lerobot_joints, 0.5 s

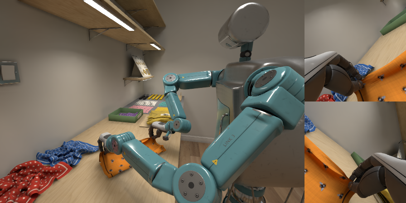R joints 96 3 -132 111 42 -113 156, 462 -128 833, 38 -29 -88, 71 -51 48, 0, tips 16 43 122, 21 58 124, 4 58 124. L joints 46 25 -45 83 41 -30 4, 644 82 843, 38 -30 -87, -73 48 -49, 0, tips 16 -41 123, 21 -56 125, 4 -55 124. Torso joints 269. Base. Camera 308 655 1220, 20 -96 -22, -98 -20 1
{"right_j1.pos": 96.2, "right_j2.pos": 2.6, "right_j3.pos": -132.3, "right_j4.pos": 110.9, "right_j5.pos": 42.2, "right_j6.pos": -113.2, "right_j7.pos": 156.3, "right_grip.pos": 0, "right_thumb_x.pos": 15.9, "right_thumb_y.pos": 42.7, "right_thumb_z.pos": 122.0, "right_index_x.pos": 21.0, "right_index_y.pos": 57.5, "right_index_z.pos": 124.0, "right_middle_x.pos": 3.8, "right_middle_y.pos": 58.1, "right_middle_z.pos": 124.2, "left_j1.pos": 46.5, "left_j2.pos": 25.2, "left_j3.pos": -45.0, "left_j4.pos": 83.0, "left_j5.pos": 40.7, "left_j6.pos": -29.8, "left_j7.pos": 3.6, "left_grip.pos": 0, "left_thumb_x.pos": 16.2, "left_thumb_y.pos": -41.1, "left_thumb_z.pos": 122.9, "left_index_x.pos": 21.4, "left_index_y.pos": -55.6, "left_index_z.pos": 124.9, "left_middle_x.pos": 4.1, "left_middle_y.pos": -55.5, "left_middle_z.pos": 123.9, "t1.pos": 268.5, "forward.pos": 0.0, "left.pos": 0.0, "turn_left.pos": 0.0}

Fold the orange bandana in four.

{"right_j1.pos": 91.7, "right_j2.pos": 10.3, "right_j3.pos": -124.8, "right_j4.pos": 111.8, "right_j5.pos": 38.4, "right_j6.pos": -108.4, "right_j7.pos": 149.0, "right_grip.pos": 0, "right_thumb_x.pos": 15.9, "right_thumb_y.pos": 48.5, "right_thumb_z.pos": 120.0, "right_index_x.pos": 20.5, "right_index_y.pos": 53.2, "right_index_z.pos": 123.0, "right_middle_x.pos": 4.0, "right_middle_y.pos": 56.6, "right_middle_z.pos": 123.9, "left_j1.pos": 49.6, "left_j2.pos": 24.6, "left_j3.pos": -47.4, "left_j4.pos": 81.3, "left_j5.pos": 41.1, "left_j6.pos": -40.0, "left_j7.pos": 4.6, "left_grip.pos": 0, "left_thumb_x.pos": 16.2, "left_thumb_y.pos": -48.4, "left_thumb_z.pos": 120.5, "left_index_x.pos": 20.7, "left_index_y.pos": -47.8, "left_index_z.pos": 121.9, "left_middle_x.pos": 4.2, "left_middle_y.pos": -53.1, "left_middle_z.pos": 122.9, "t1.pos": 268.1, "forward.pos": 0.2, "left.pos": -0.3, "turn_left.pos": 0.0}
